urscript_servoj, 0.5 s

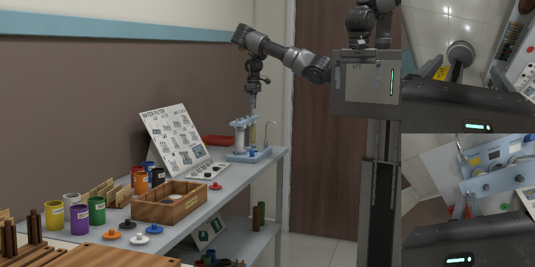R joints 145 61 54 104 70 19 -12, -63 -696 236, 0 0 -100, 96 26 0, 14. L joints 142 10 -116 105 -61 45 -160, 451 80 408, 0 0 -100, 26 -97 0, 110. Torso joints 804. Base. Camera 1994 758 528, -74 -65 -17, -66 75 0
servoj([2.5267, 1.0578, 0.9388, 1.8217, 1.2213, 0.3399, -0.2085]) # right
rq_move(223) # right
servoj([2.4799, 0.1669, -2.0270, 1.8305, -1.0564, 0.7936, -2.7872]) # left
rq_move(0) # left
set_torso([0.804])
set_base([0.000, 0.000, 0.0000])

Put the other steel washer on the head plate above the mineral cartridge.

servoj([2.5193, 1.0735, 0.9610, 1.8223, 1.2037, 0.3188, -0.2146]) # right
rq_move(255) # right
servoj([2.4798, 0.1654, -2.0274, 1.8294, -1.0567, 0.7937, -2.7875]) # left
set_base([0.000, 0.000, 0.0006])
